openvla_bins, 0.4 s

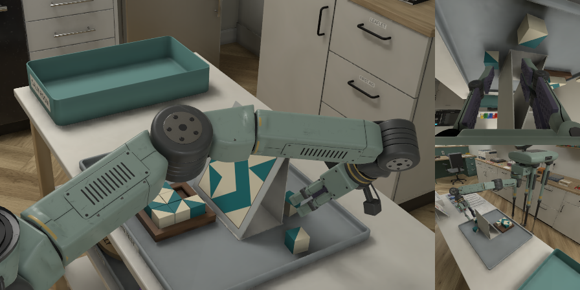R 182 104 1211, -47 42 78, -71 34 -61, 43. Base. Camera 828, 4 -84 -53

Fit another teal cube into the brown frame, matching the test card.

141 132 153 144 127 144 92 128 128 128
